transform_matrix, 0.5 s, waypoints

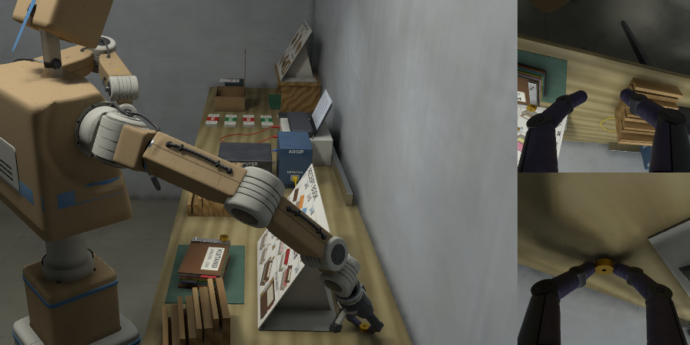R 459 -594 20, 53 6 -85, -12 99 0, 20, tips 0 -18 146, 0 18 146. L 347 133 172, 32 -13 -94, 38 93 0, 40, tips 0 28 146, 0 -28 147. Base. Camera -487 -1274 859, 61 69 -37, 75 -66 2
right matrix: -0.842 -0.117 0.526 0.459 -0.098 0.993 0.064 -0.594 -0.530 0.002 -0.848 0.020; gripper: 0.020; thumb: 0.000 -0.018 0.146; index: 0.000 0.018 0.146
left matrix: -0.869 0.380 0.318 0.347 0.358 0.925 -0.125 0.133 -0.341 0.005 -0.940 0.172; gripper: 0.040; thumb: 0.000 0.028 0.146; index: 0.000 -0.028 0.147
base: 0.000 0.000 0.000

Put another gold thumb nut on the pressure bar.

right matrix: -0.838 -0.141 0.527 0.457 -0.119 0.990 0.075 -0.606 -0.532 0.000 -0.847 0.111; gripper: 0.005; thumb: 0.000 -0.012 0.144; index: 0.000 0.008 0.142
left matrix: -0.869 0.380 0.318 0.347 0.358 0.925 -0.126 0.133 -0.342 0.005 -0.940 0.172; gripper: 0.041; thumb: 0.000 0.029 0.146; index: 0.000 -0.029 0.147
